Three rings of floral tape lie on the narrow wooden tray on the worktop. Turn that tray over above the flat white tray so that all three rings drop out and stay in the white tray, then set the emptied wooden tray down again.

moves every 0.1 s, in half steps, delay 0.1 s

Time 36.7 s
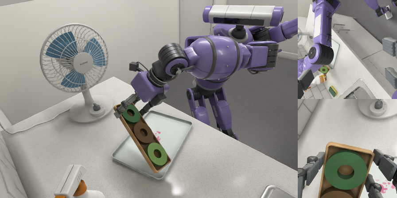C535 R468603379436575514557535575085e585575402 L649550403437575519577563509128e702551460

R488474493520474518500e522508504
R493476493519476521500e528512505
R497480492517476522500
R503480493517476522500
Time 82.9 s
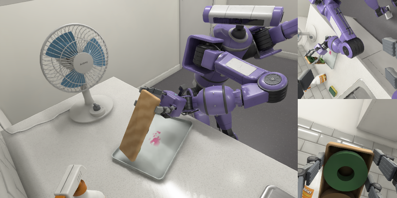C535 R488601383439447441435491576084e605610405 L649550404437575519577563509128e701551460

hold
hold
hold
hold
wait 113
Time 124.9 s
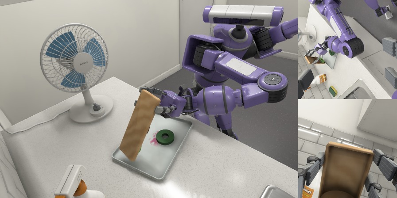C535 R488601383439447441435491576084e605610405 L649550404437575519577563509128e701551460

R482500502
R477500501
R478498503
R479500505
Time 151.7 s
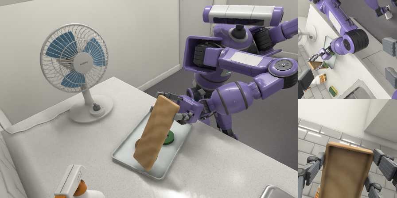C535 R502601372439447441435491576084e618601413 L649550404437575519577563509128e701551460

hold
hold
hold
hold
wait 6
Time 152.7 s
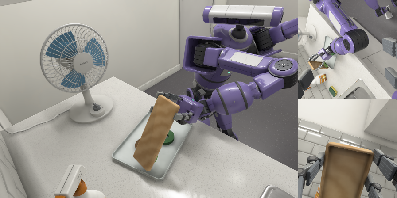C535 R502601372439447441435491576084e618601413 L649550404437575519577563509128e701551460

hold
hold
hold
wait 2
R487484499501500494500e504494502
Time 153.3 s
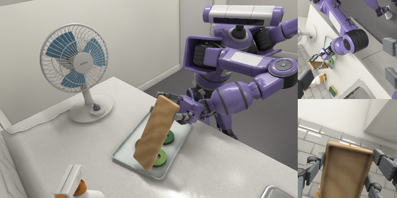C535 R502601372439447441435491576084e618601413 L649550404437575519577563509128e701551460

R473464499504500488500e505480504
R460450501504502478500e489432502
R447446504501502470500e474388501
R442454508498502465500e464374508 Le500500500
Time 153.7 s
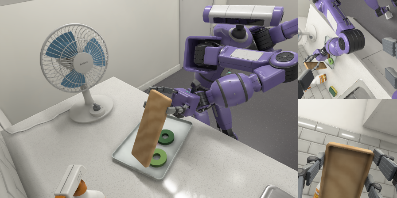C535 R495592372432456441435498576084e617594414 L649550403436575519577563509128e702551460

R441466509497502463500
R445478508494502463500
R449486510491504465500
R453494513489506466500
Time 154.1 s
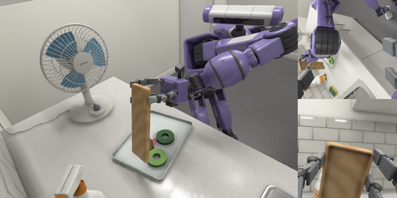C535 R483586374422475443438519576084e608567416 L649550404436575519577563509128e702551460

R456500513486506466500e468444517
R459506511485506467500e476462511
R463510510485506467500e478470510
R468510510485506467500e479470512
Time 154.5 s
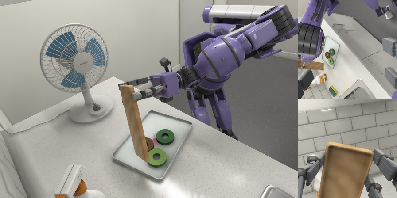C535 R473586377415490449450542576084e600554420 L649550404436575519577563509128e702551460

R471512510483508468500e481472511
R473514511481508469500e480474509
R478518510481510469500e481478508
R480520509481510469500e477472513
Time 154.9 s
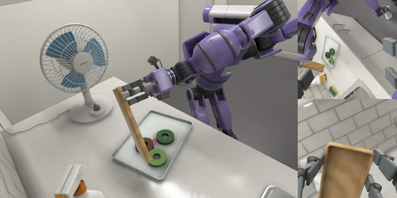C535 R466589379411506454467562571084e595548422 L649549404437575519577563509128e701551460

R483520507481510472500e472468516
R485522510481512472500e471468517
R488524508480512470500e472470516
R492526506480512470500e474474515
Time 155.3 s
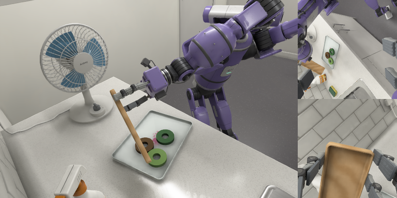C535 R463594381410519460489577562084e590542425 L649549404437575519577563509128e701551460

R495526506481514472500e477480513
R496526505481516472500
R501526504479516473500
R504526502480516475500
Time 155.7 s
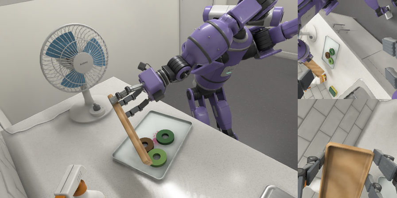C535 R462600382412533466514586549084e585537428 L649550403436575519577563509128e701551460

R507528503480516475500
R510528500480518475500
R513528498480518475500
R519528496482518474500
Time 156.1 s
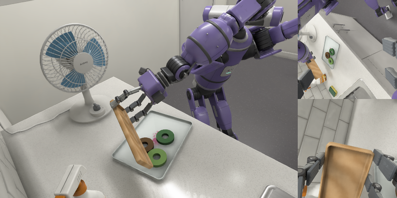C535 R463606382416545472536587532084e584537427 L649549404437575519577563509128e701551460

R524528496482518474500
R527528494482520474500
R530528491485520474500
R535528488485520474500
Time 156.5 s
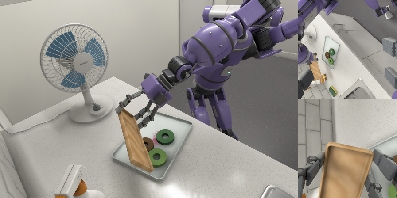C535 R469613381422559477557581513084e587540425 L649549404437575519577563509128e701551460

R540528487486522473500
R546526486486522473500
R549526483486522473500
R553526481489522473500
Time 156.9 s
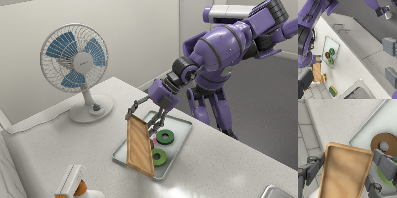C535 R478619378432571482573568494084e593548421 L649550403437575519577563509128e701551460

R557524478491522472500
R562524474491520470500
R567524474493520471500
R573522472494520470500e508510497
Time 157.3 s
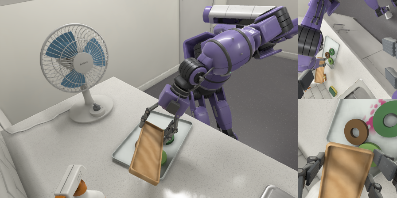C535 R492625373447584487584550476084e598555418 L649550403437575519577563509128e701551460

R579522470496520469500e504504499
R581522466497520468500e501504497
R581526466499520470500
R580530465500520468500e499528481
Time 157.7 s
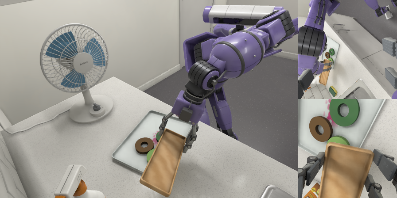C535 R509630366465593492588529461084e600557417 L649550404437575519577563509128e701551460

R579536463500520468500e497532478
R576546463502520467500e488524479
R573556465503520469500e489532476
R555562470503514476500e491544472
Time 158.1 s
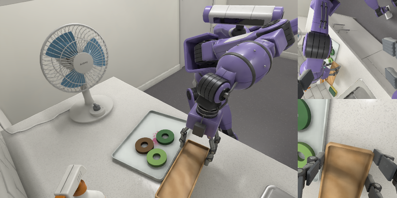C535 R527639358488599498585509448084e599563413 L649550404437575519577563509128e702551460

R536564478502508482500e490540475
R520550486501504487500e489524483
R508534494498502494500
R502518499
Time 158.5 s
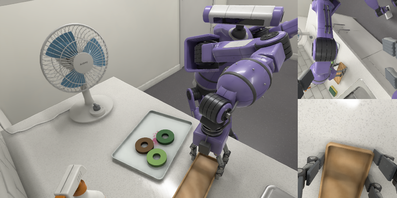C535 R534651354500600501582501443084e597572408 L649550403437575519577563510128e702551460

hold
hold
hold
R500500500500500500525
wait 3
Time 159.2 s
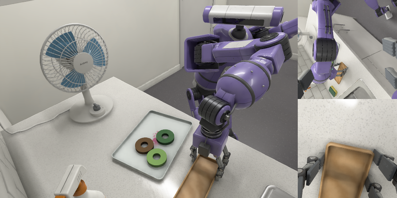C535 R534652354500600500582500442084e597573408 L649550404437575519577563509128e701551460

hold
hold
hold
hold
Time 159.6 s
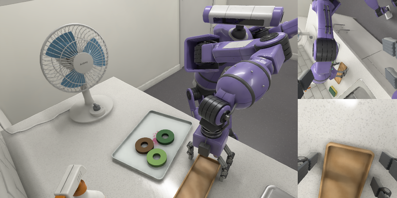C535 R534652354500600500582500442110e597573408 L649550404437575519577563509128e701551460

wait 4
R500498500
R499486503
R502468506
R504448517
R505436525
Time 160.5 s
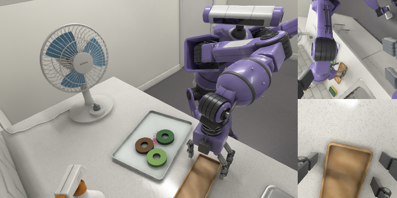C535 R534649355500600500582500442110e598571409 L649550403437575519577563509128e701551460

R507430539e514454531
R508430548e521464531
R509436549e530486526
R510450547
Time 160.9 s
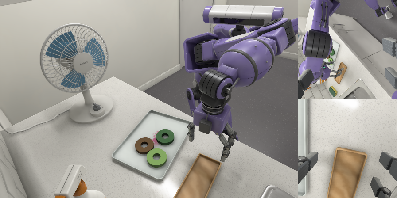C535 R536634363500600499582499442110e602562415 L649549404437575519577563509128e701551460

R509466535
R504478524e513500508
R502490513e509510499
hold
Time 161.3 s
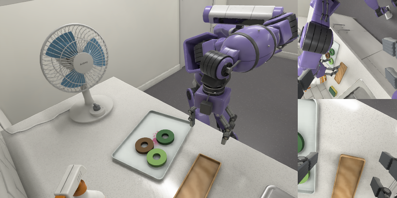C535 R538625371500600499582499442110e607561420 L649549404437575519577563509128e701551460

hold
hold
hold
hold
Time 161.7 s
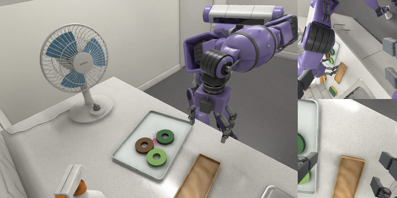C535 R538625371500600500582500442110e607561419 L649550403437575519577563509128e702551460

hold
hold
hold
hold
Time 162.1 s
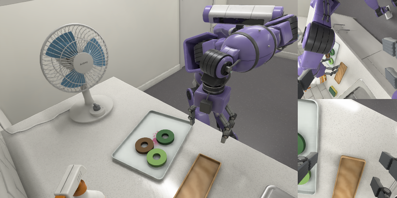C535 R538625371500600500582500442110e607561419 L649550404437575519577563509128e702551460

hold
hold
hold
hold
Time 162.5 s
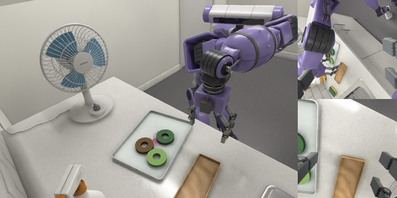C535 R538625371500600500582500442110e607561419 L649550404437575519577563509128e702551460

done
